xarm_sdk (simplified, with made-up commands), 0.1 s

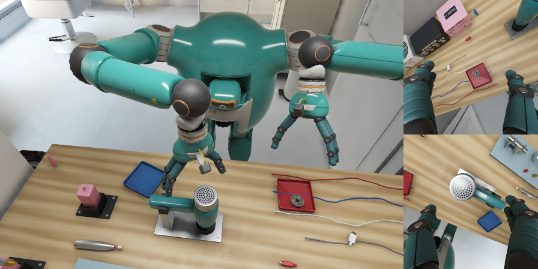R 500 -57 231, 8 0 -100, 49 -87 4, 126, tips 0 -75 146, 12 71 147, -12 72 147. L 408 207 255, 49 4 -87, -48 -82 -31, 126, tips 0 75 145, 12 -74 147, -12 -74 147. Base. Camera 844 4 770, -67 -8 -74, -10 99 -2
right.set_servo_cartesian([500.4, -57.2, 231.5, 177.7, -4.3, 29.6])
right.set_gripper_position(850)
right.move_thumb(0.0, -74.8, 145.8)
right.move_index(11.5, 70.9, 146.8)
right.move_middle(-11.5, 71.8, 147.1)
left.set_servo_cartesian([407.6, 206.5, 254.6, -160.5, -22.6, -38.1])
left.set_gripper_position(850)
left.move_thumb(0.0, 75.0, 145.4)
left.move_index(11.5, -74.0, 146.9)
left.move_middle(-11.5, -74.2, 146.7)
base.move(0.0, 0.0, 0.0)

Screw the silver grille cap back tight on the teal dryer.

right.set_servo_cartesian([484.2, -83.4, 239.6, 175.1, -7.9, 37.4])
right.move_thumb(0.0, -75.6, 145.8)
right.move_index(11.5, 73.6, 147.0)
right.move_middle(-11.5, 74.0, 147.3)
left.set_servo_cartesian([407.6, 206.3, 254.8, -160.5, -22.6, -38.1])
left.move_thumb(0.0, 75.2, 145.3)
left.move_index(11.5, -74.0, 147.0)
left.move_middle(-11.5, -74.1, 146.8)
base.move(0.0, 0.1, 0.0)
